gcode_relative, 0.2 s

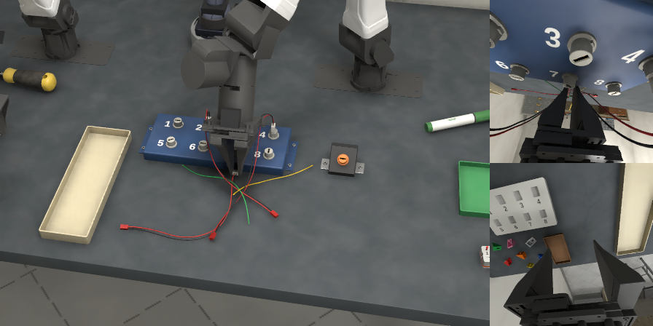R 396 -295 116, -1 0 -100, 1 100 0, 75. L 337 106 20, 55 1 -84, -1 100 1, 11. Camera 1236 325 1000, -67 -15 -72, -19 98 -3

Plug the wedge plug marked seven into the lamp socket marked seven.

T2 G91 G1 X-0.5 Y0.1 Z-1.1 A-0.3 B-0.4 C0.0 S9.7
